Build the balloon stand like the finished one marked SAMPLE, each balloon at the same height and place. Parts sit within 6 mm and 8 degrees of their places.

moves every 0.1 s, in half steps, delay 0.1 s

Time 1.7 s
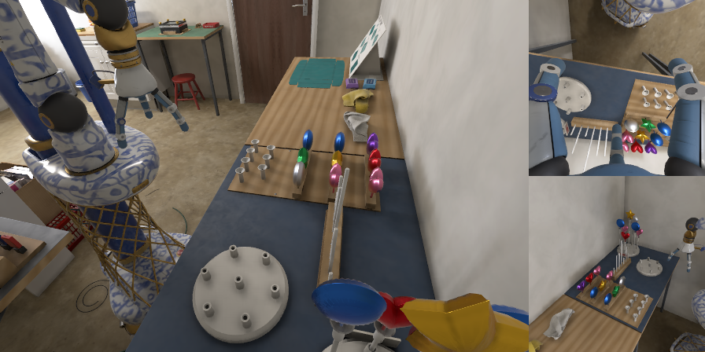C540 R430578393499600500557500582142t500418647i571541647m429541647e357492420

hold
R500494500
R500480500e500482500
R500466500e500464500
R500462500e502456499
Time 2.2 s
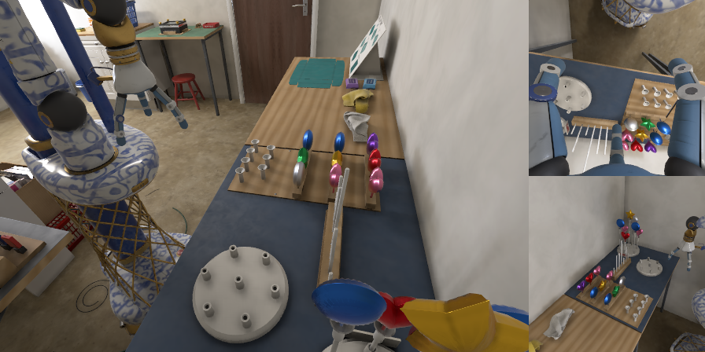C540 R430576393499600500557500582142t500418647i571541647m429541647e357491420

R500470500e502466499
R500484500e500482500
hold
hold
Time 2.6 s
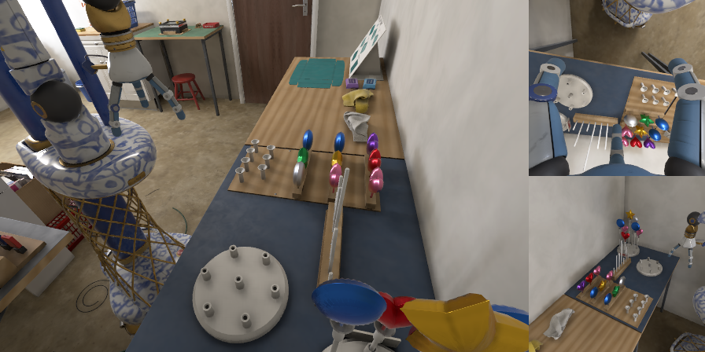C540 R430570393499600500557500582142t500418647i571541647m429541647e357483420

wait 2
B501500501
B507501507
B515502516
B523504525
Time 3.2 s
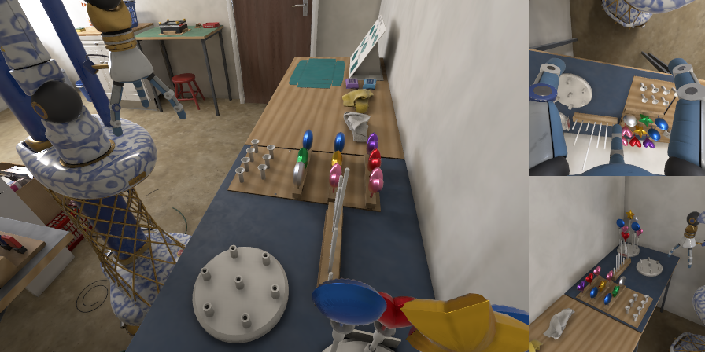C540 R431570393500600500557500582142t500418647i571541647m429541647e358484420

B530505533
B537506539
B541507543
B544508546
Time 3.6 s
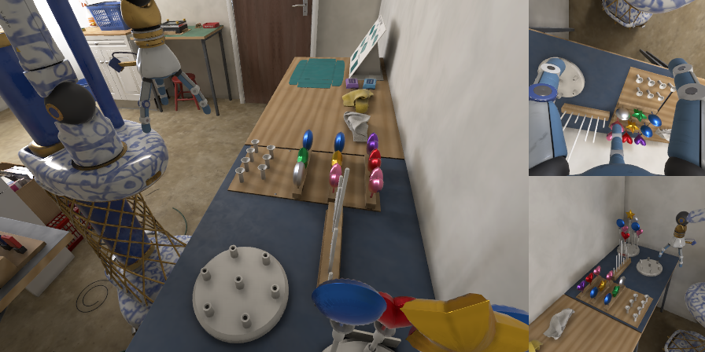C540 R447570396499600500548500588142t500418647i571541647m429541647e370484416

B545508548
B545508548
B542507545
B538506542
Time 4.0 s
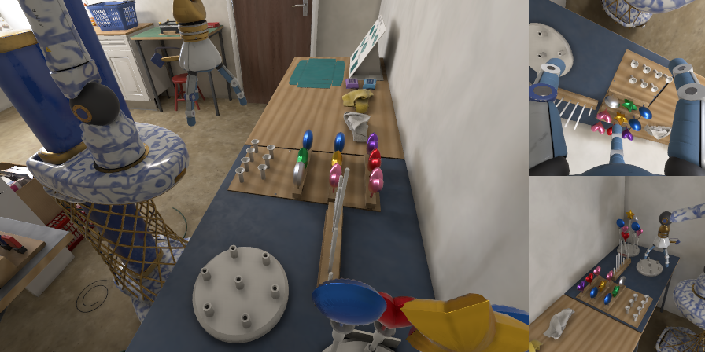C540 R469570403499600500535500594142t500418647i571541647m429541647e389484412

B533505536
B528505529
B520503521
B512502513
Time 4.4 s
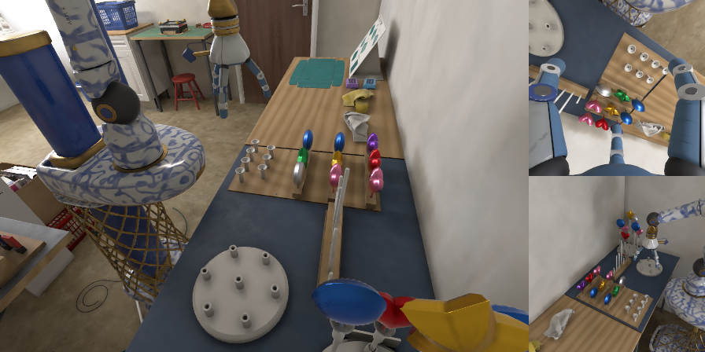C540 R482570409499600500527500596142t500418647i571541647m429541647e404484411

hold
hold
hold
hold
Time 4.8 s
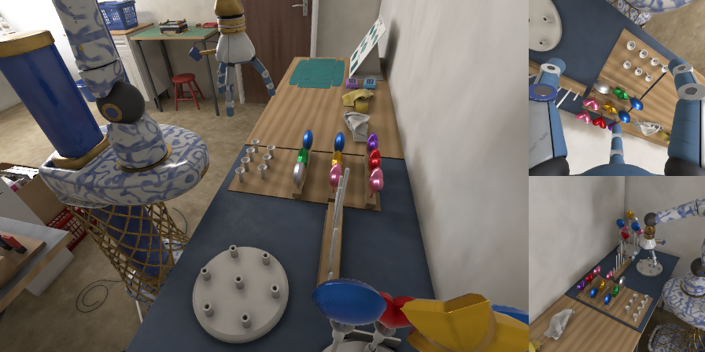C540 R485570411499600500524500597142t500418647i571541647m429541647e407484411

hold
R506476491500504500500t500502500i499499500m501499500
R516454477500506500500t500507500i494497500m506497500
R534450453500510500500t500512500i490494500m510494500
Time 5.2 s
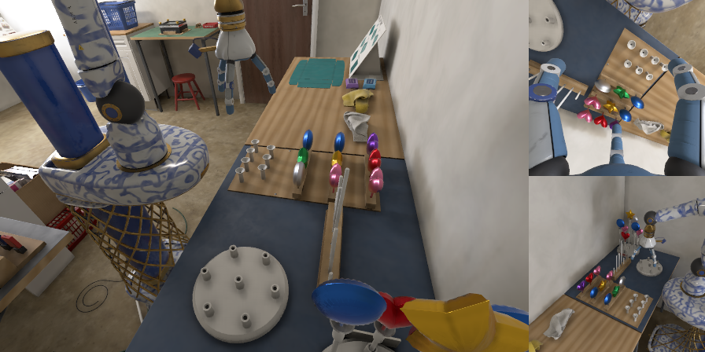C540 R485568410499600500525500597142t500419647i571541647m430541647e407484411

R549460434500514500500t500511500i490495500m510495500
R559474422500516500500t500509500i491495500m509495500
R560484418500518500500t500506500i491495500m509495500
R558492416500520498500t500505500i491494500m509494500
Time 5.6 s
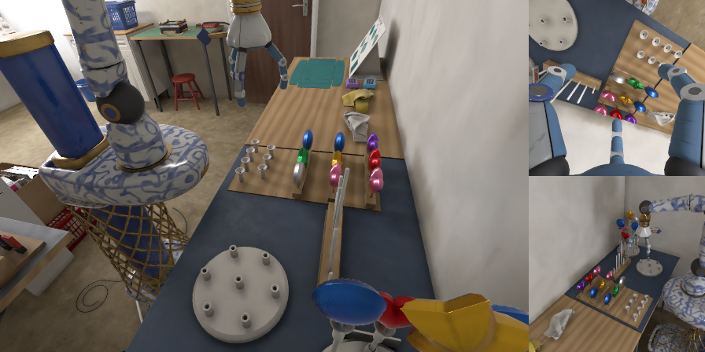C540 R496559396499600501536500593118t500433647i558534647m442534647e415484409

R558496414498520498500t500505500i491495500m509495500
R558500414498520498500t500506500i491495500m509495500
R560506414498520498500t500507500i491495500m509495500
R562510418500520498500t500508500i490494500m509494500
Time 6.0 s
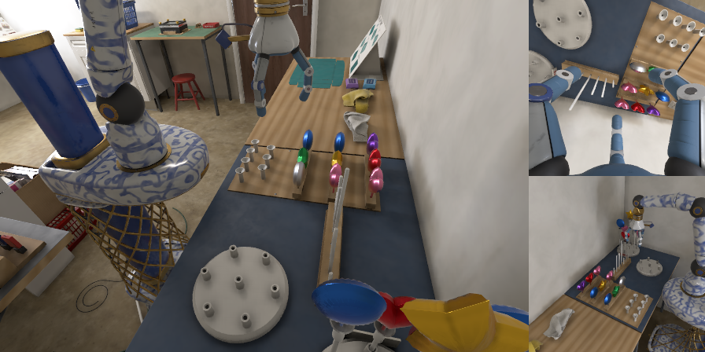C540 R509558378499600500549500587097t500440647i547527647m453527647e430487405

R563516420500520498500t500508500i490494500m510494500
R568522425498520498500t500508500i490494500m510494500
R570526428498518498500t500508500i490494500m511494500
R573530434500516498500t500509500i489494500m511494500
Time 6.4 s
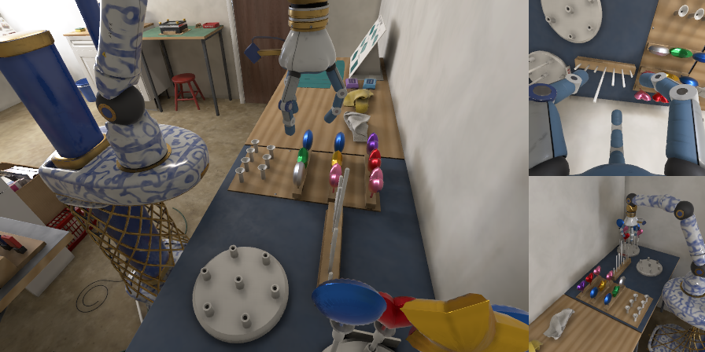C540 R520561363499600500559500580076t500448647i537522647m462522647e446495397

R572532438500514498500t500512499i495497499m505497499
R564530450500512498500t500512499i495497499m505497499
R548524465500508498500t500512500
R527514481t500503499i493496498m507496498
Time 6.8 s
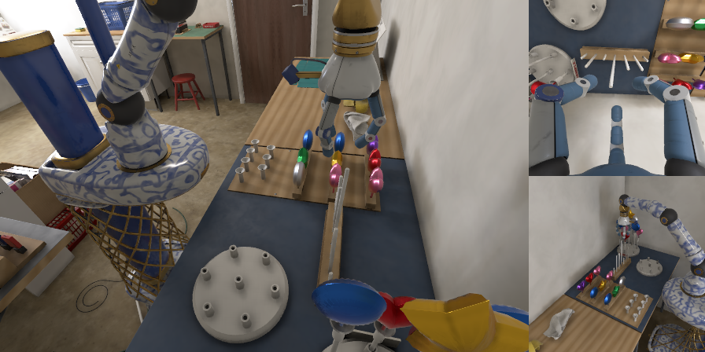C540 R536568350499600501568500573052t500463646i528516646m472516646e463509388

R509504494498502498500t500512496i481489492m520489492
Rt500503500i500500501m500500501
R500500502t500509498i493496498m507496498
R502504500t500497502i510506504m490506504
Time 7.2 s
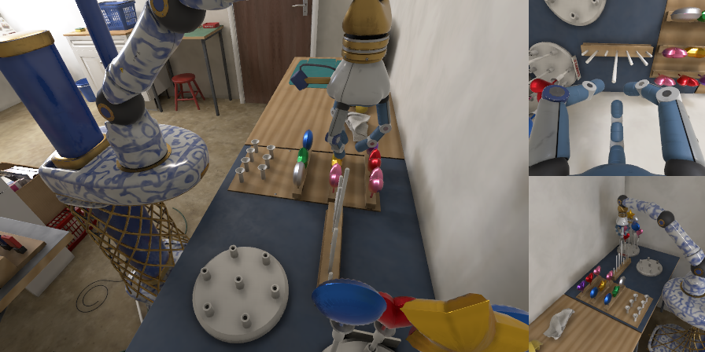C540 R538570348500600500569500572028t500472644i516510643m484509643e466514386

R502514498m493504502
R501526496t500496502
R503534493
R503536493
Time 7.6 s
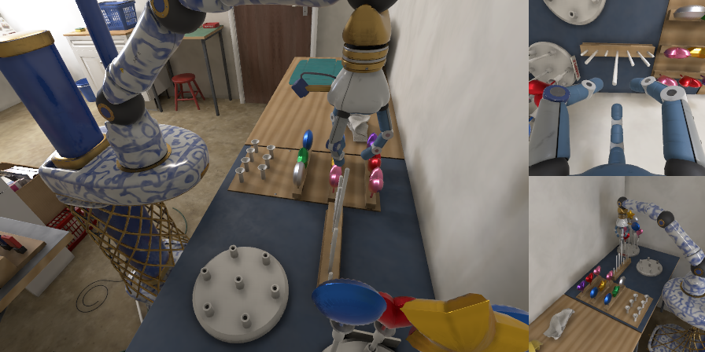C540 R539573347500600500569500572043t500469646i525515646m475515646e466514385

R501538496
R500540498
R500540500
R500536500
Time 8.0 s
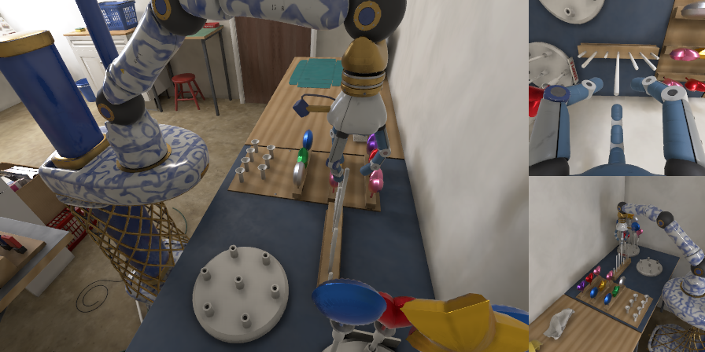C540 R539582347500600500569500572045t500469647i526515646m474515646e467515385

R500522500
hold
hold
hold
hold
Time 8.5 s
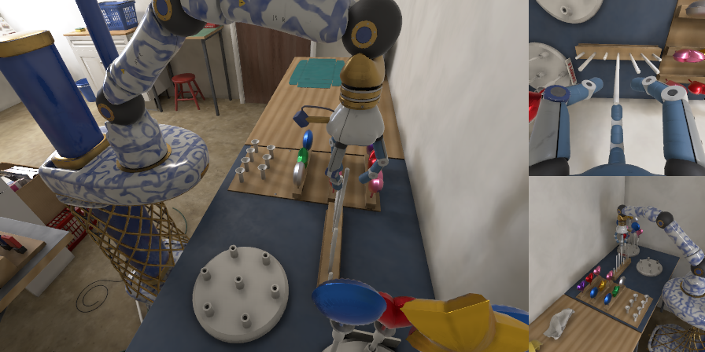C540 R539586347500600500569500572045t500469647i526515646m474515646e467515385

Rt500510500i491495500m509495500
Rt500512503i491495502m509495502
Rt500513502i491495502m509495502
Rt500515499i491495501m509495501
Ri489493499m511493499
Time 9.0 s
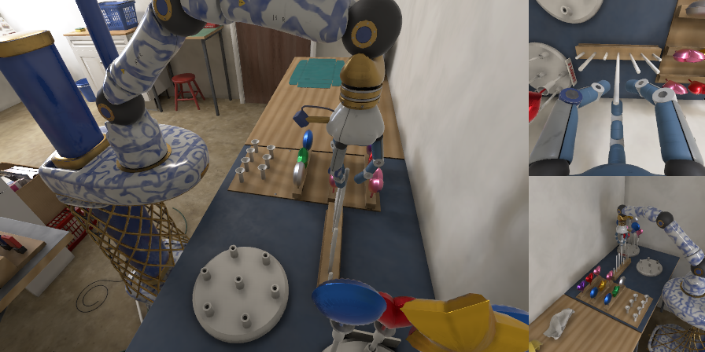C540 R539586347500600500569500572024t500482649i518511648m482511649e467515385

Ri490494498m510494498
hold
Ri495497498m504498498
Rt500503500i493497497m507497497
